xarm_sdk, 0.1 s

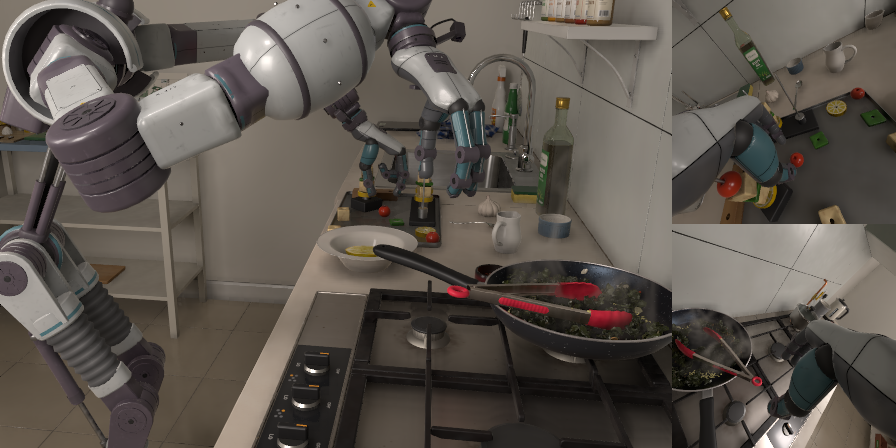R 628 -655 269, -3 -2 -100, 25 -97 1, 76, tips 21 10 153, 30 106 155, 5 106 155. L 697 4 66, -1 -7 -100, -100 8 0, 23, tips 21 -27 153, 23 -88 155, 9 -54 93. Base. Camera 355 -1470 480, 14 94 -32, 99 -15 0
right.set_servo_cartesian([627.6, -655.0, 269.3, 179.5, 1.8, 14.2])
right.set_gripper_position(545)
right.move_thumb(21.5, 9.6, 153.3)
right.move_index(29.6, 106.1, 154.7)
right.move_middle(5.3, 106.5, 154.5)
left.set_servo_cartesian([697.4, 3.5, 65.7, 179.8, -4.2, -94.8])
left.set_gripper_position(166)
left.move_thumb(21.3, -27.4, 153.4)
left.move_index(22.5, -88.1, 154.7)
left.move_middle(8.7, -53.9, 92.7)
base.move(0.0, 0.0, 0.0)

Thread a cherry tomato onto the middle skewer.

right.set_servo_cartesian([627.0, -655.7, 269.3, 179.6, 1.8, 14.2])
right.set_gripper_position(546)
right.move_thumb(21.5, 9.7, 153.3)
right.move_index(29.9, 106.7, 154.7)
right.move_middle(5.4, 105.7, 154.7)
left.set_servo_cartesian([696.9, 3.1, 64.2, 180.0, -4.2, -94.8])
left.set_gripper_position(165)
left.move_thumb(21.5, -28.2, 153.3)
left.move_index(22.5, -87.8, 155.0)
left.move_middle(8.7, -54.0, 92.8)
base.move(0.1, 0.0, 0.0)
